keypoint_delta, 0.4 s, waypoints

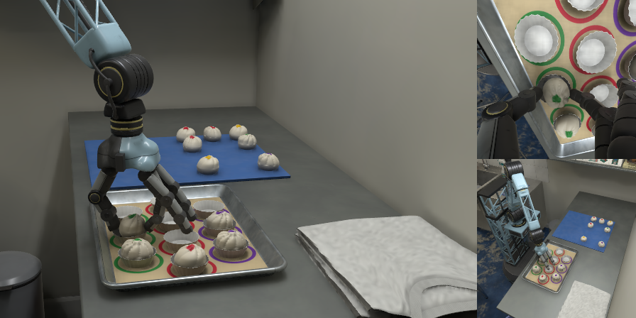R -192 480 1111, 3 100 0, 100 -3 -8, 47, tips 0 -37 175, 30 111 168, 0 33 178, -30 111 167. Base. Camera 523, 1 30 95, 100 -3 0

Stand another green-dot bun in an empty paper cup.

R500465513494501500509501498t500495500i500507495m500505499r500507495 B500500500
